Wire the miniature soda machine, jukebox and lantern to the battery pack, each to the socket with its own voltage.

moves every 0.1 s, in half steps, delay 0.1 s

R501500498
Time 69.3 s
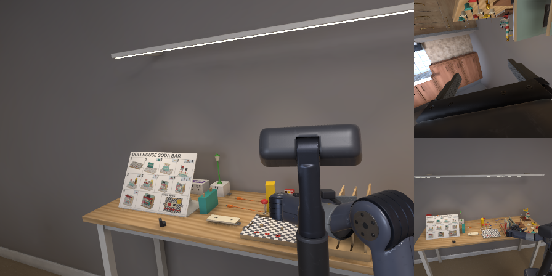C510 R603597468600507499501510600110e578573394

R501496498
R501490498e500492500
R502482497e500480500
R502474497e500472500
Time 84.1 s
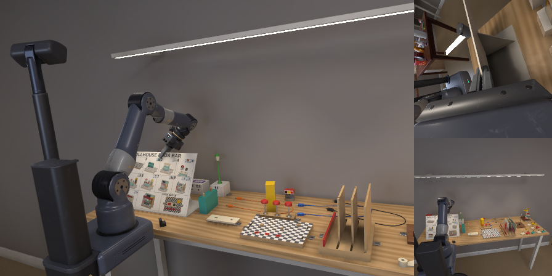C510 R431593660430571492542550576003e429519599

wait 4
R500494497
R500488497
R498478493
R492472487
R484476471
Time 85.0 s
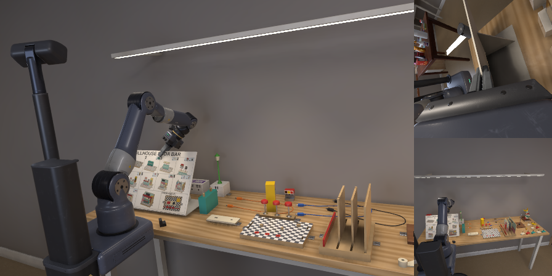C510 R430590659430571491542551576003e429519598

R478486459
R480502460
R485514469
R491518481
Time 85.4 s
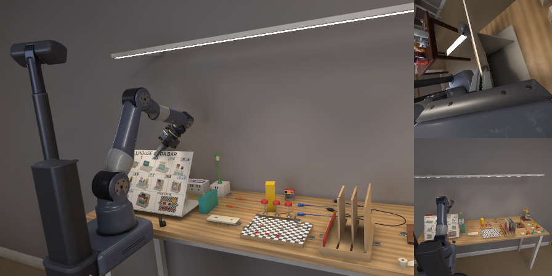C510 R426589652430571492542550576003e425514593

R497520490
R500514497
R501508498500500500527
hold
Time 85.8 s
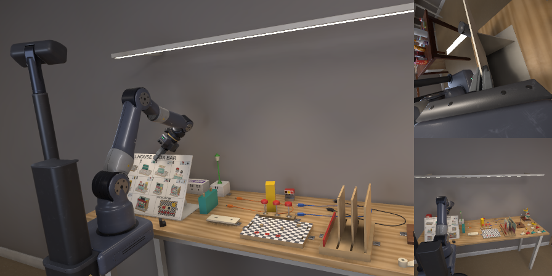C510 R425593651430571491542550576003e425514592

hold
hold
hold
hold
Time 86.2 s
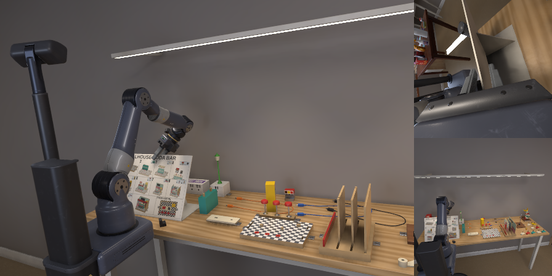C510 R426593651430571492542550576030e425514593

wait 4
R500498497
hold
hold
R500498497
hold
hold
R508490499
R518480499
R533460499501504498500
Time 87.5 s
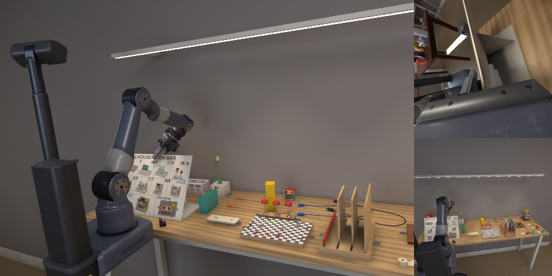C510 R427592651430571492542550576030e426514592

R547442497500508497504
R562430491498514493500
R573430482498520489507
R588440468500524487500
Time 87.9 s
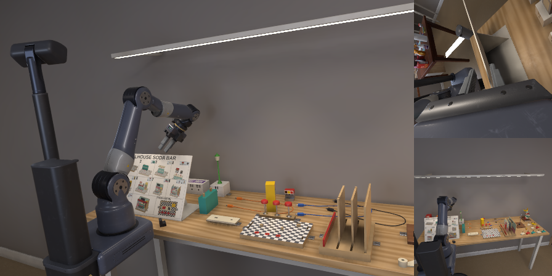C510 R438579650432574497550549571037e427513589

R600456459500524487504
R609472454499526484500
R610486452499526484503
R613496452499526484500
